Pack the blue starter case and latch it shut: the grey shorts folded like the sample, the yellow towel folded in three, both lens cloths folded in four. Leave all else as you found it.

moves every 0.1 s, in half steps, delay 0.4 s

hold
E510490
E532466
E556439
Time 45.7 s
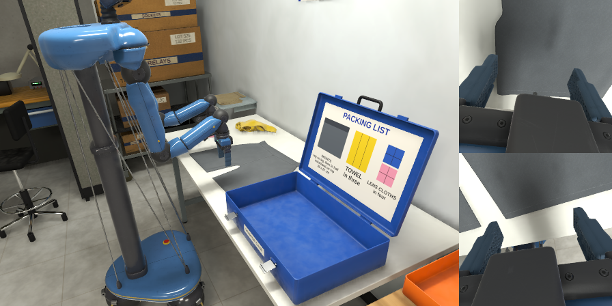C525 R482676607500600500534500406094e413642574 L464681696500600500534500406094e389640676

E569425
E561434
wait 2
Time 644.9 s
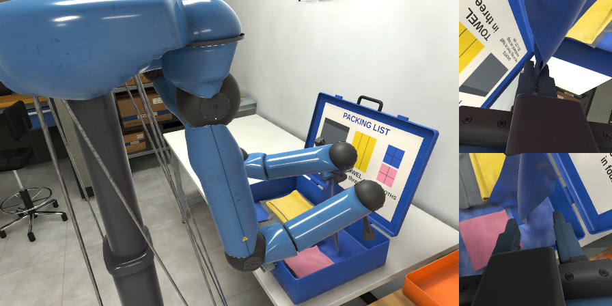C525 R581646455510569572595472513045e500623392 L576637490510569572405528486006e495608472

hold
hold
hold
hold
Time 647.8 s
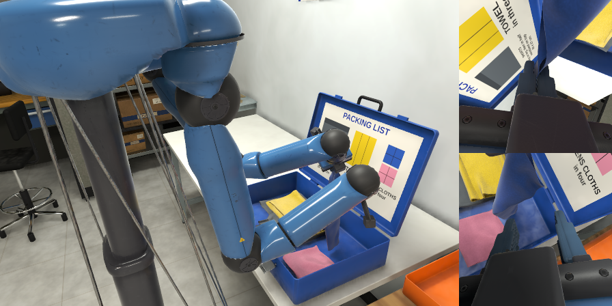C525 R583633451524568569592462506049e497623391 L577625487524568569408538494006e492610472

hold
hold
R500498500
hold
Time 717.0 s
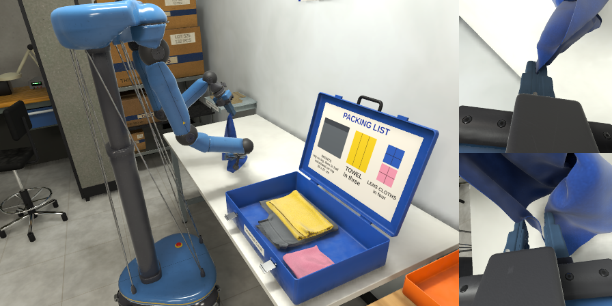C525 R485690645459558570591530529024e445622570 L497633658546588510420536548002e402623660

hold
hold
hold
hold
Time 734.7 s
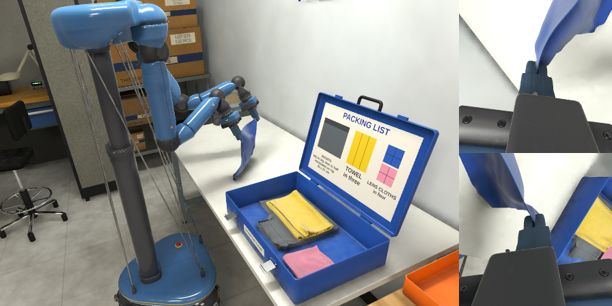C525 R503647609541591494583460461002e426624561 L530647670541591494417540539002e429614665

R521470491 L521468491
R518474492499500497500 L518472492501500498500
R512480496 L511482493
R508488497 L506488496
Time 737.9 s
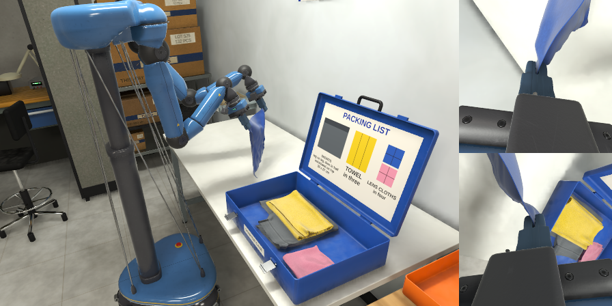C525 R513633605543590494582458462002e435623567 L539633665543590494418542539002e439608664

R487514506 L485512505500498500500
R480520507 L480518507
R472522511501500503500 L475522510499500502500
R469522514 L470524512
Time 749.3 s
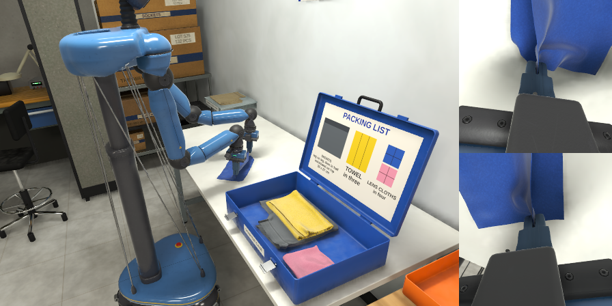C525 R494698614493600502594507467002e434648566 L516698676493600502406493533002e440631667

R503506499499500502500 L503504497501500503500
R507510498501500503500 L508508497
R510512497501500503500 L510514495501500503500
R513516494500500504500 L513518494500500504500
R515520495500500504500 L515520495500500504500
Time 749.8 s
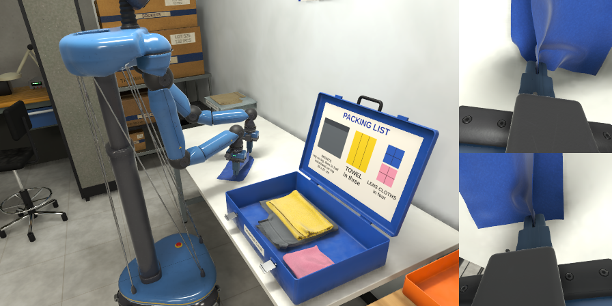C525 R495699614493600501594507467002e434648566 L516699676493600502406492533002e441631667

R512518496501500503500 L514518497500500504500
R510514495501500503500 L512514496
R508510497501500503500 L508508497501498503500
R504506500 L503506499
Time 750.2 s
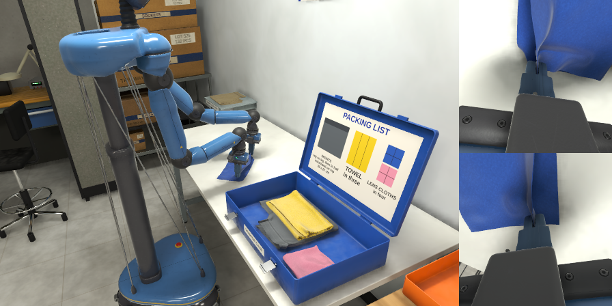C525 R497703613490599502594510467002e437648568 L519703675490599502406489533002e447626667

hold
hold
hold
hold
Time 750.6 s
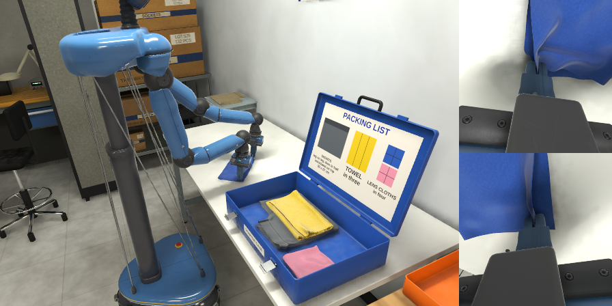C525 R499705612488599503594512468002e438648568 L521705674487599503406487532002e453621667

R501502498500500500510 L500500500500500500510
R501500498500500500506 L501500498500500500506
R498500499
hold
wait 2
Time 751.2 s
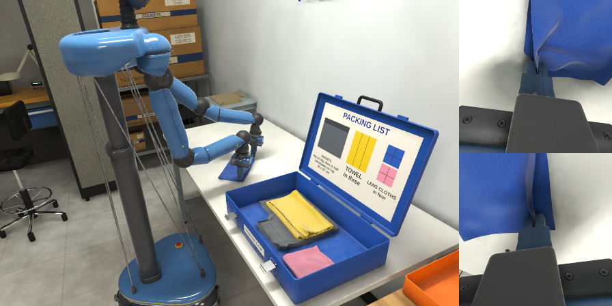C525 R499705612488599502594512468002e438648568 L521706674488599503406487532002e453621667

hold
hold
R502500501500500500507 L500498500500500500506
R504498500 L503498499
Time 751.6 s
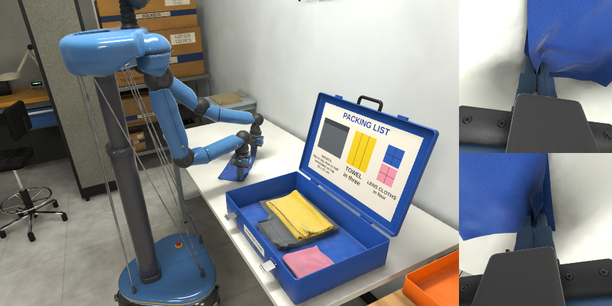C525 R499705612488599503594512468006e438648568 L521705674487599503406487532006e453621667

R505498498500500500512 L505498498500500500512
R508498497 L507498498
R510498497500500500506 L510498497500500500506
R510496495 L510498495
R513496494 L513494494
R513494494 L513494494
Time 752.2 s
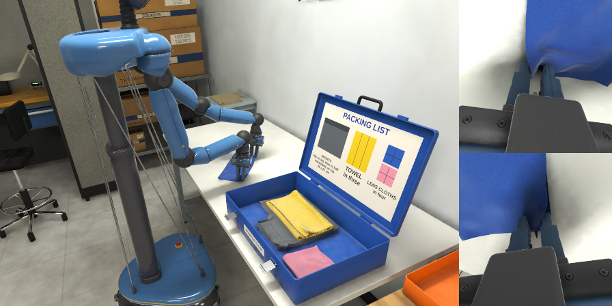C525 R500705612488599502594512468018e439647568 L522705674487599503406487532018e454620666

R513492494499500497500 L515490495499500497500
R514488497 L513486494
R511478498500500496503 L510480495500500496503
R507466498498500493500 L508468497498500493500
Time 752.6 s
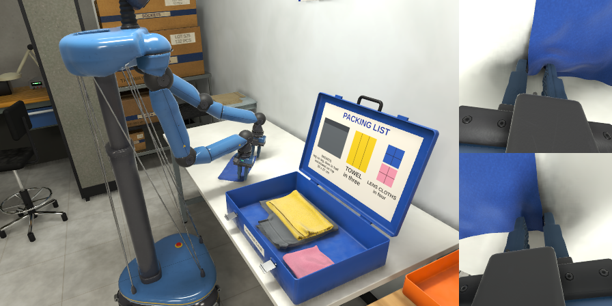C525 R503705611488599503594512468024e440647569 L524705673487599503406487532024e458615666

R498458499497500490504 L500460500498500489504
R493450502497500486500 L492450503497500486500
R489454502497500486506 L487454506497500486506
R488466504498500489500 L487464506498500489500
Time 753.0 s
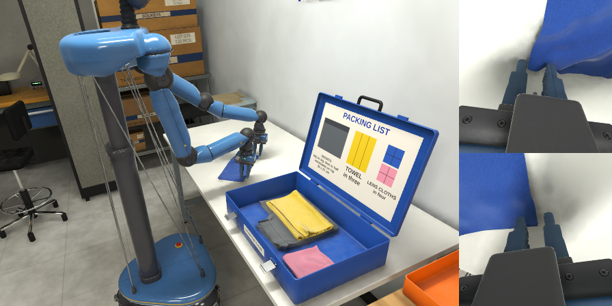C525 R506700610492600502594508467024e441647569 L527700672491600502406491532024e456617666

R490478503498500493500 L490480503498500493500
L496492500
R500500500
hold
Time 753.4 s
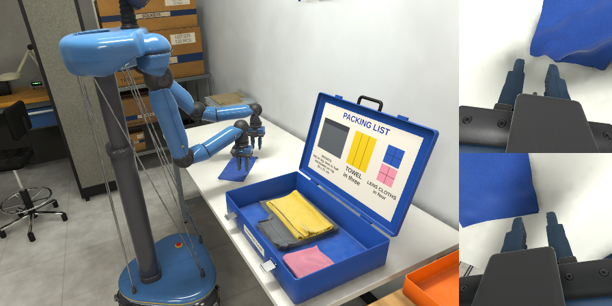C525 R504691610501600500595499467030e438648568 L526691673501600500405500532030e447626666

hold
B500498504
B502491517
B505481534
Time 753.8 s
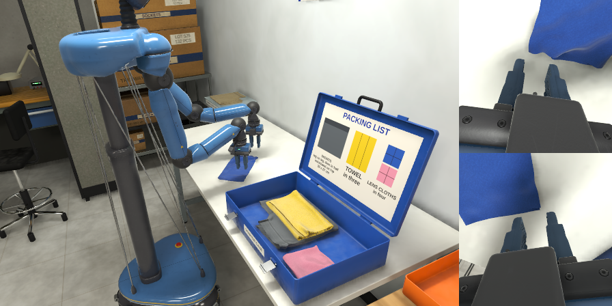C525 R503689611503600499594497467030e437648568 L525689673502600500405502532030e444629666

B507472548
L504502495500500500500 B508468555
B509469554
B507475546
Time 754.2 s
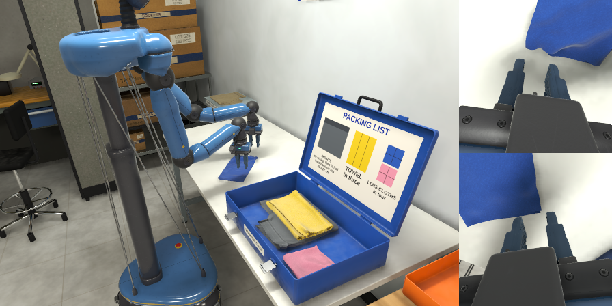C525 R504689613503600499596497471030e438648567 L523689676503600500404503528030e443629666

B504484531
L496498507 B502494513
hold
hold
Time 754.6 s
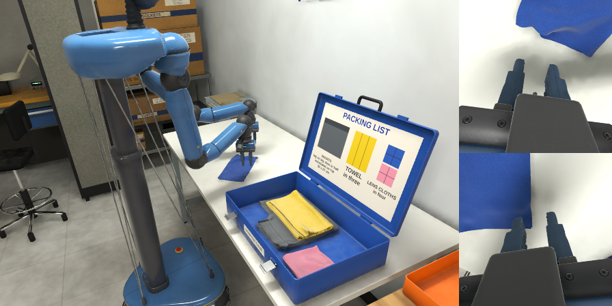C525 R511689620503600500599497486030e452648565 L519689685503600500401503513030e441629663

hold
hold
hold
hold
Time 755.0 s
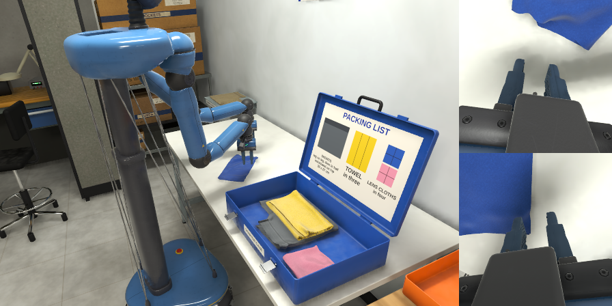C525 R511689623503600500599497490030e456648565 L517689688503600500400503509030e440629663

hold
hold
R498498499500496500500 L494498498500496500500
R501500496500492500500 L487500494500492500500
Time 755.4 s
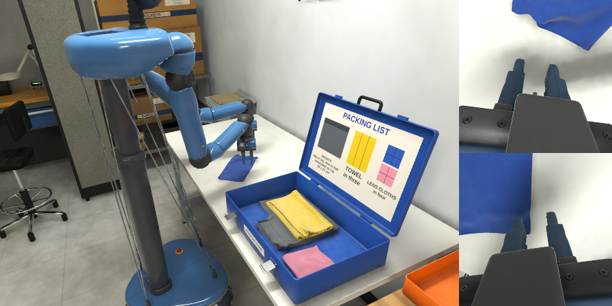C525 R511689622503600500599497490030e456648565 L518689688503600500400503509030e440629663

R503500492500488500500 L479500488500488500500
R504500491500482500503 L470498484500482500503
R504498491500476500500 L461500479500476500500
R502498489500472500500 L458500474500472500500
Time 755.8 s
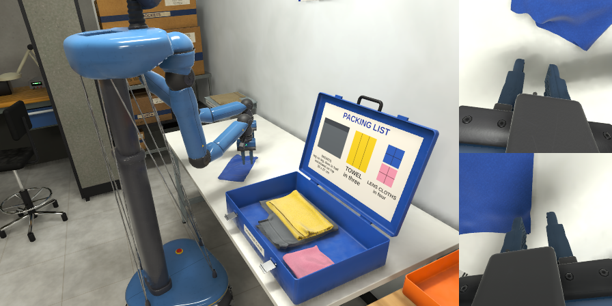C525 R511689622503600500600497493030e456648565 L516689688503600500400503506030e439630662

R501500488500472500500 L457500471500472500500
R501500488500472500500 L459500467500472500500
R502500489500472500500 L459502465499472502500
R501500488500472500500 L462502464499472502500
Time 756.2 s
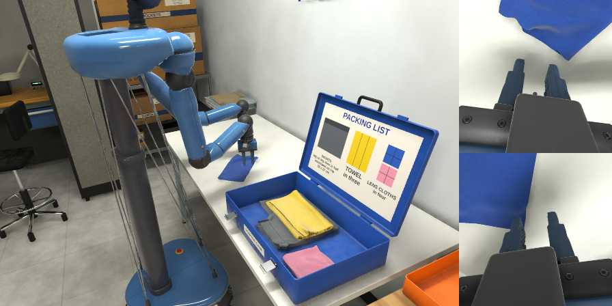C525 R512689620502600501600497508033e456648564 L510689684503600501400503491031e433635660

R500500490500472500503 L463500462500472500500
R500500490500472500500 L464500461500472500503
R498500492501472498500 L465500459499472502500
R498500492501472498504 L468500459500472500504
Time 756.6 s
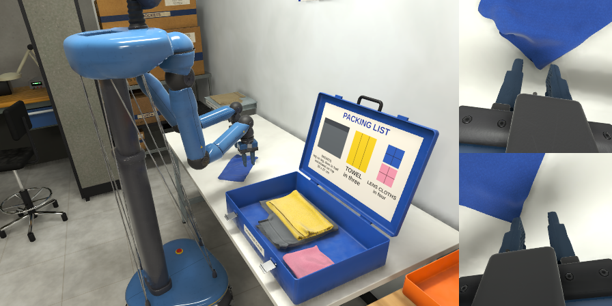C525 R512689618502600501596498529033e455648563 L500689676503600501405503470033e424640655

R496500492500470500500 L468502459500472500500
R496500492498472499500 L469502457499472502500
R496500492498472499500 L469500457499472502500
R495500494500472500500 L468500454500472500500
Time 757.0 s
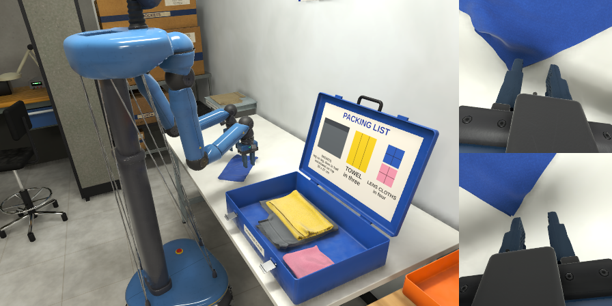C525 R512689616502600502587497549037e454648562 L493689667503600502414503450035e415644651

R493500496500474500500 L469502453498474499500
R493502496500476500500 L472504452498476499500
R491506496500476500500 L476508447500478500500
R487510494500478500500 L477510441499478502500
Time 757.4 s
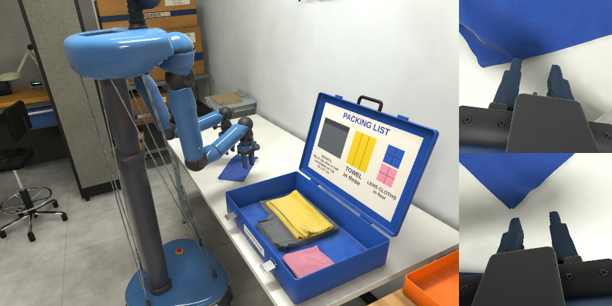C525 R511689614502600502574497568037e452648560 L486689658502600502427503432037e408646648

R484516492500478500500 L478514437499478502500
R484518492500478500500 L481518432500478500500
R481520492500478500500 L483520428500478500500
R480522491500480500500 L486522428498480499500
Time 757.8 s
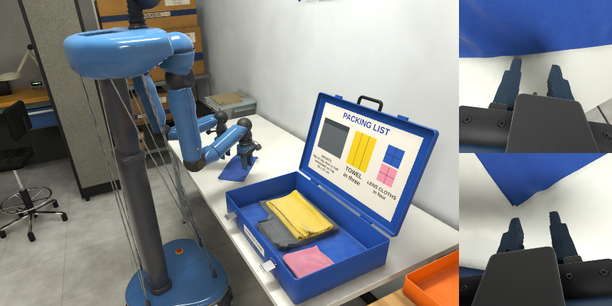C525 R509691613502600502558497581037e450649558 L479691644502600503442503418037e400648645

R481520492500482500500 L488520432498482499500
R483518493500484500500 L492518441497484501500
R488512497500488500500 L495512458497488501500
R492506497500492500500 L498508474500492500500
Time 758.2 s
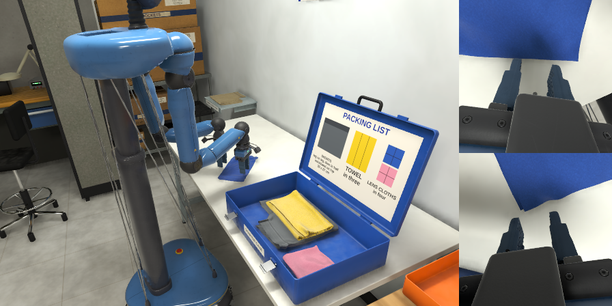C525 R505695611502600503544497590037e447649555 L476695629502600503457504410037e398648643

R497504498 L498502489
hold
hold
hold
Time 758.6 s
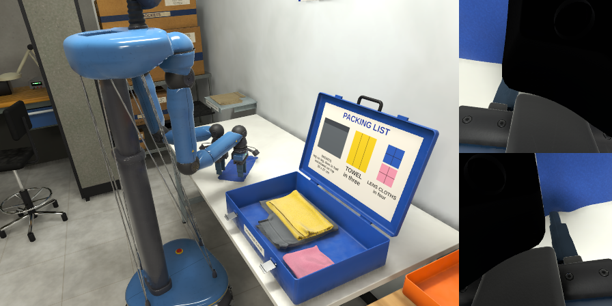C525 R502698610501600503535497594037e445648553 L475698619501600503465503406037e398648642

hold
hold
L503500499
hold
hold
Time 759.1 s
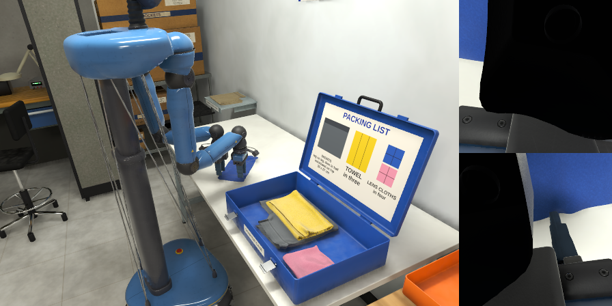C525 R502699610501600503534497594037e444648553 L474698619501600503466503406037e398648641

hold
R499502502 L499502502
R499506502 L499508502
R498512503 L497514501
R495520504 L496520502
R495526504 L498526503
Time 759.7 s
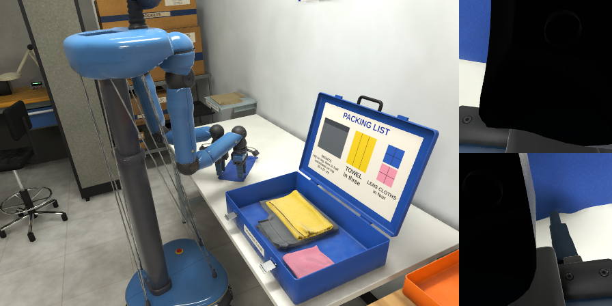C525 R502699610501600503535497594037e444648553 L475698619501600503466503406037e398648641

R498528503 L499528502
R499526502 L500526500
R500522500 L500522500
R500514500 L500514500
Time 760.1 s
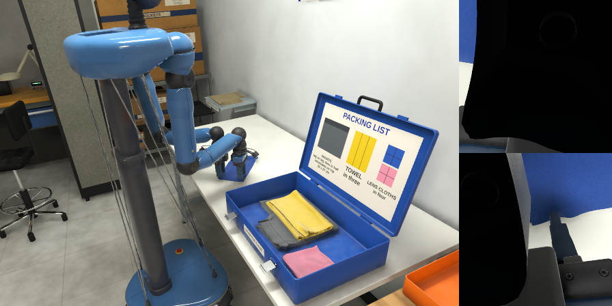C525 R501702610501600503535497594037e444648552 L474702619501600503466503406037e398648641

R500508500 L498508499
hold
L500508500
hold
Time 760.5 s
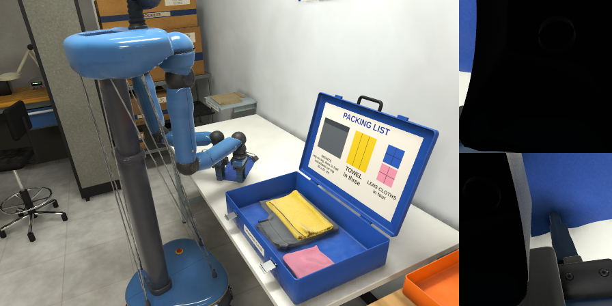C525 R501707611501600503535497594037e444648552 L474708619501600503466503406037e397648642

hold
R498508499499500502497 L500508500500500500496
hold
hold
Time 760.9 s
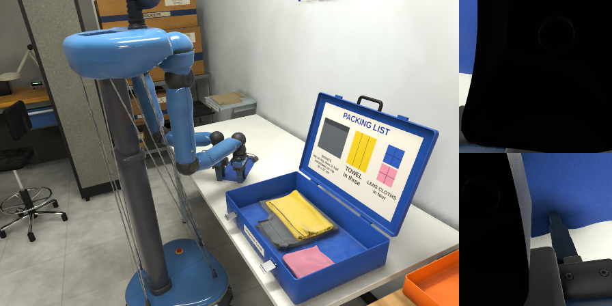C525 R501707611502600503535496594037e444648552 L474708619501600503466503406036e398648642

hold
hold
hold
hold
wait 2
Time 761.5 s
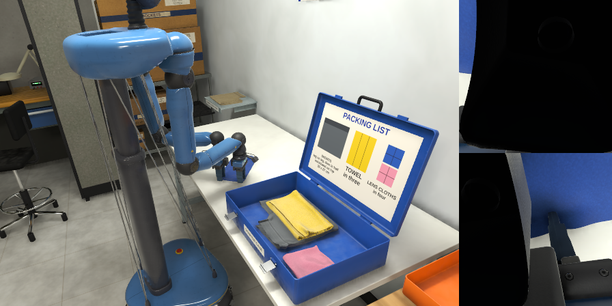C525 R501707611502600503535496594034e444648552 L474708619501600503466503406032e398648642

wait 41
R500508500499500502496 L499508502500500500497
L501508503
R501508503499500502491 L501508506
R502508504
R501508506499500502490 L502508508499500502496
R501508503499500502496 L502508508
R502508504499500502494 L501508506500500500496
R502508504 L501508506
L501508506499500502496
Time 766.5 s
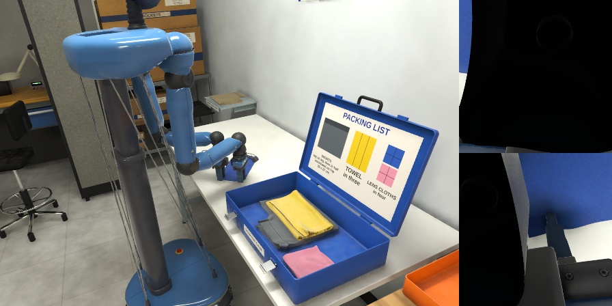C525 R502707612502600504535496594024e445648553 L474708620502600503466503406026e398648642

hold
L499508502502500501497
hold
L499508502499500502500
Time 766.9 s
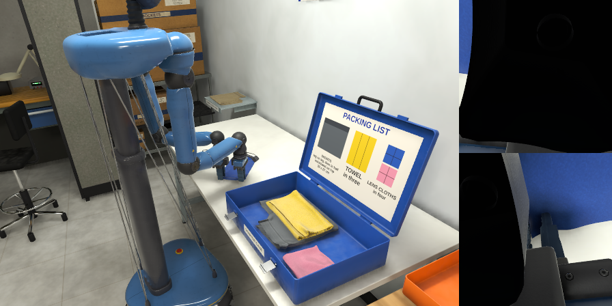C525 R502707613501600504535496594017e445648554 L475707621502600503466503406018e398648642

hold
hold
R501508503499500502496 L501508503499500502497
R502508504499500502492 L499508504499500502505
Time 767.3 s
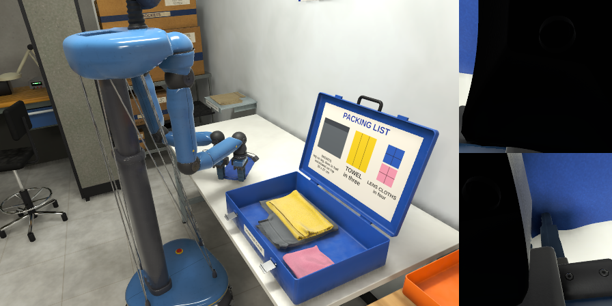C525 R502707613501600503535496594017e445648554 L475707621502600503466504406015e398648642

R502508504 L501508506500500500506
R502508504500500500491 L501508506500500500505
R502508504 L500508507
R502508504 L502508508
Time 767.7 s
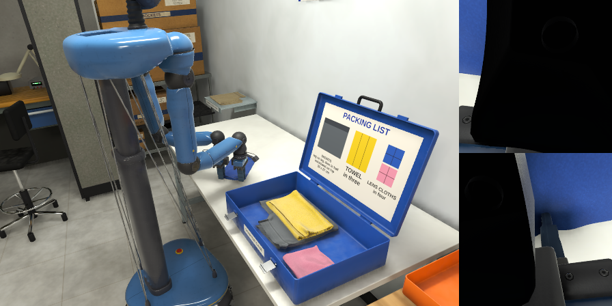C525 R502707613501600503535496594017e446648554 L475707621501600503466503406012e398648642

R503510507
L501508506
R502508504 L501508506
hold
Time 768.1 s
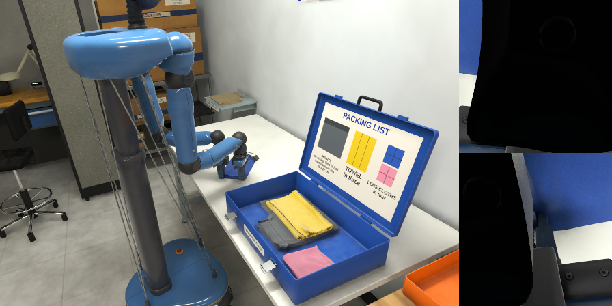C525 R502707614501600504535496594008e446648554 L475707622502600502466503406011e397648642

hold
hold
hold
hold
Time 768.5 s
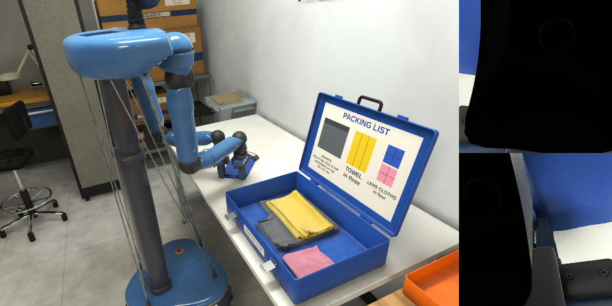C525 R502707615501600504535496594008e447649555 L476707623502600502466503406011e398648642

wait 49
R502506501 L499504504
R502500501 L499500504502500501500
R502490501 L501490506
R502480501501500498495 L501478506503500499500
R502470504504500498500 L502470508504500498500
R501466506506500499500 L503468509506500499500
R502466508507500497500 L504466512508500498500
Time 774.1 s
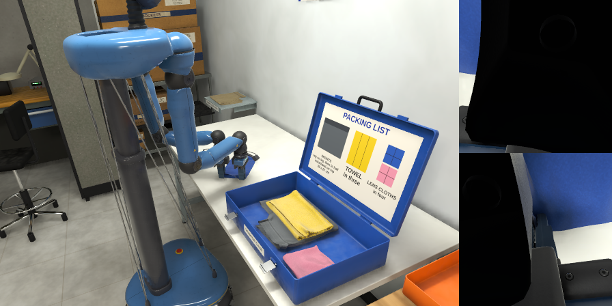C525 R502707615501600503535496594007e447649555 L476707623502600503466503406011e398648642

R505468513509500497500 L505466513509500497500
R506468516509500497500 L506468516509500497500
R506468519509500497500 L505470518509500497497
R508470520511500495500 L506470519509500497500
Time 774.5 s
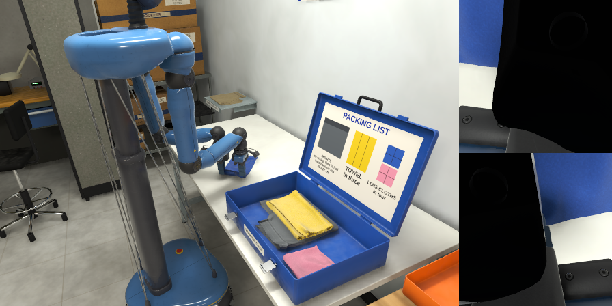C525 R503701616502600506534494594002e447649555 L476702625502600506466506406011e398648642

R508472520511500495500 L505470521509500497500
R507472522509500497500 L507472522509500497500
R509474523509500497500 L509474523512500496500
R511474527511500495500 L509476526512500496500
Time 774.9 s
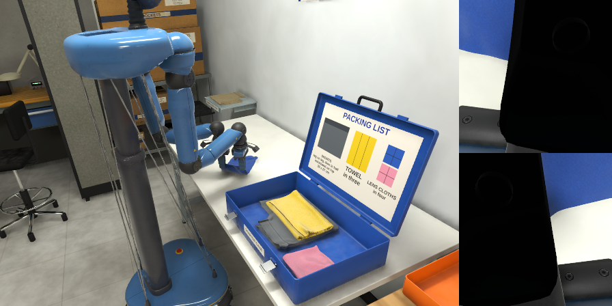C525 R504694619505599513534486593002e447649555 L477694628505599513466514407007e398648642

R511476527511500495500 L509478526509500497497
R511478527509500497500 L509480526509500497500
R509482523509500497500 L509482523509500497500
R506488516 L506488516507500497505
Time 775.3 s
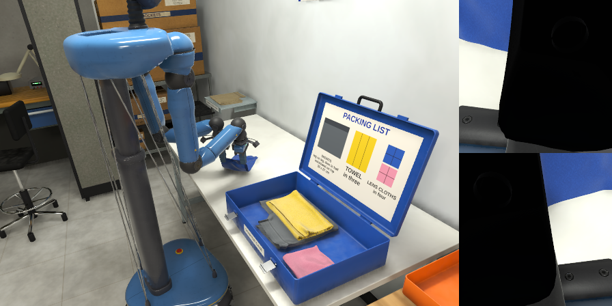C525 R506688624507598520534478592002e448649556 L479688633508598520466522408003e399648642

R503494509504500498500 L503492509
R502498504 L501496506
hold
hold
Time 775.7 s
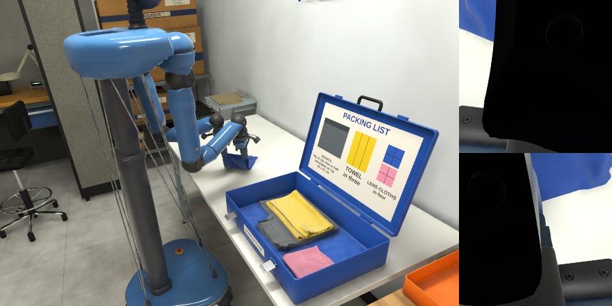C525 R508683630510595528533470590002e450649558 L481683639511596528467530410002e400647642

hold
hold
hold
hold
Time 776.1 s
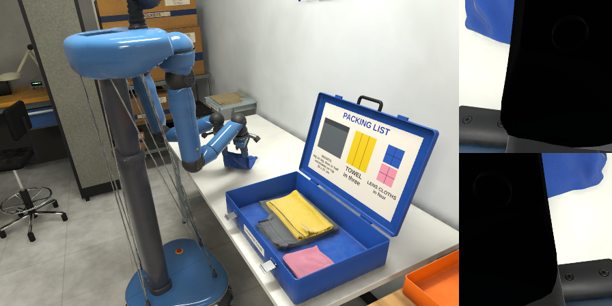C525 R508682631511595529533469589002e450649558 L482682640511595528467530411003e400647642

L500500500
R501500498
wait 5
R502498504 L501498506502500501500
R505496511 L502496511503500499500
R508492520503500499500 L506492519504500498500
R510490528506500499500 L510490528506500499500
R512490535507500497500 L512488535507498500500
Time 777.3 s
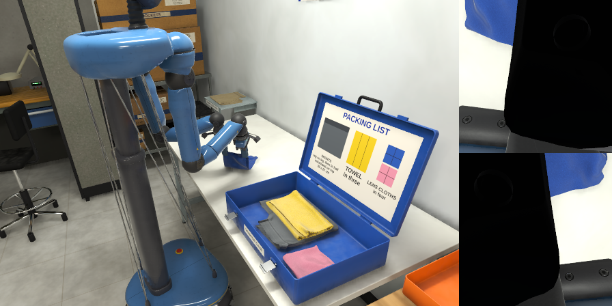C525 R509682631511595529533469589002e450649558 L482682641511595529467531411003e401647642

R516490540508500496500 L513490538508498498500
R516494540 L515496539507500497500
R516500540504500498500 L515500539
R516504540 L513504541
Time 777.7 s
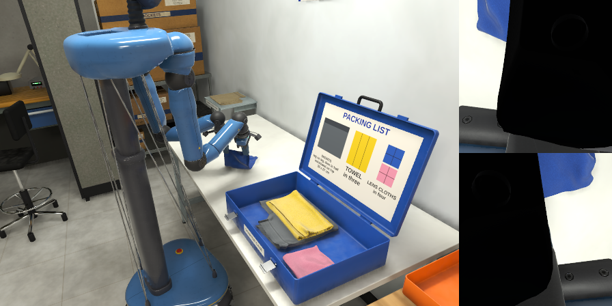C525 R511680637512594532532466588002e453648561 L484680646511594532468534412003e402647642

R516508540 L515508542
R515512539 L515512539
R514514536 L513514538
R512516535 L512518535
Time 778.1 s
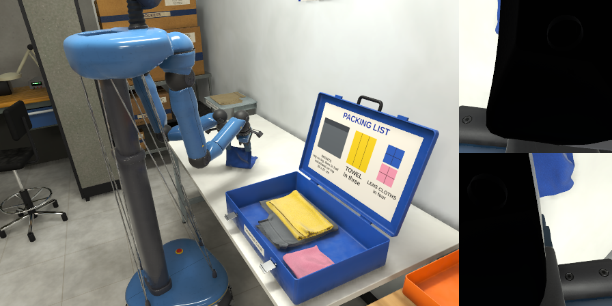C525 R514680646513593535532463587003e457648567 L487680655512593535468537413003e403647643

R512520532 L512520532501500498500
R513524531 L510524531
R511526530 L511526530
R510526524 L511526527
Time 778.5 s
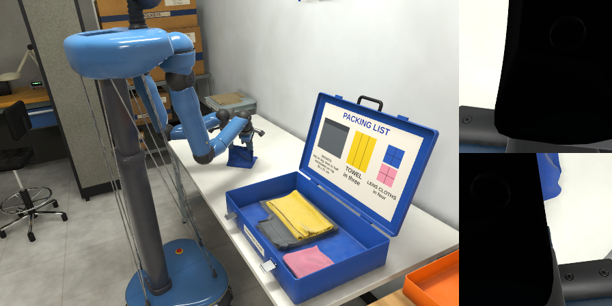C525 R517683654513593535532463587003e460647571 L490683663512593535468537413003e405647644

R510524521 L507524522
R505518513 L504518515
R503510507 L503512507
hold
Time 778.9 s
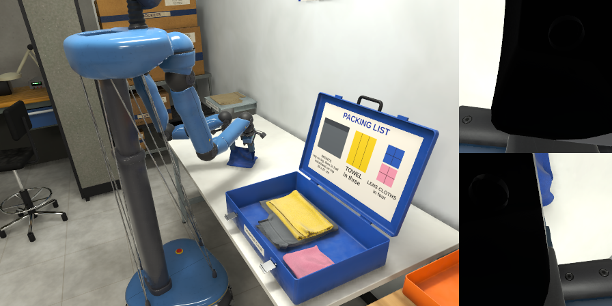C525 R519689661513593535532463587002e464645576 L493689670513593535468537413003e406646646

R500500500
hold
L499500502
hold
